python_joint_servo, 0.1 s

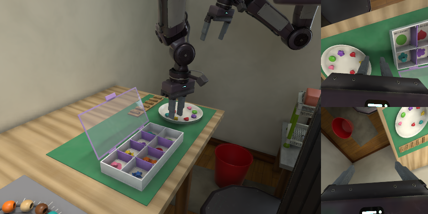R joints 0 13 -34 133 2 -114 49, 377 -74 1066, 26 -4 -96, 25 97 2, 110. L joints 55 60 -101 109 -54 -30 119, 325 263 842, 3 0 -100, 20 98 1, 29. Torso joints 871. Camera -19 819 1169, 54 -73 -42, -79 -61 3
right.servo_j([-0.006, 0.233, -0.587, 2.322, 0.027, -1.986, 0.859])
right.gripper.move(0.110)
left.servo_j([0.966, 1.054, -1.759, 1.911, -0.934, -0.531, 2.079])
left.gripper.move(0.029)
torso.move(0.871)

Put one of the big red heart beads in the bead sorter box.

left.servo_j([0.979, 0.901, -1.790, 1.871, -0.980, -0.553, 2.131])
